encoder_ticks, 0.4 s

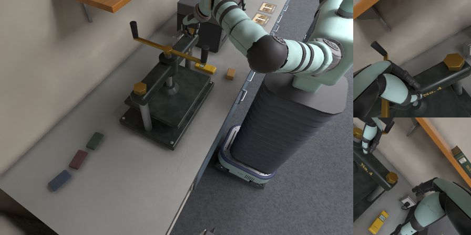R joints 138 32 -94 95 -105 89 -116, 396 79 460, 0 0 -100, 100 0 0, 81, tips 13 -10 103, 18 89 104, 3 90 105. L joints 108 83 -90 107 114 -76 87, 490 253 394, -7 -23 -97, -97 -19 11, 4, tips 13 -31 105, 17 -47 106, 4 -48 106. Torso joints 379. Camera 173 946 894, 28 -49 -82, -87 -49 0
3621,2414,983,3129,850,3060,727,81,13,-10,103,18,89,104,3,90,105,3272,2987,1019,3270,3341,1183,3038,4,13,-31,105,17,-47,106,4,-48,106,379

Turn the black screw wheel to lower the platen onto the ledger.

3623,2415,984,3132,851,3061,729,81,13,-10,103,18,89,104,3,90,105,3204,2979,1013,3199,3331,1217,2936,4,13,-31,105,17,-47,106,4,-48,106,379
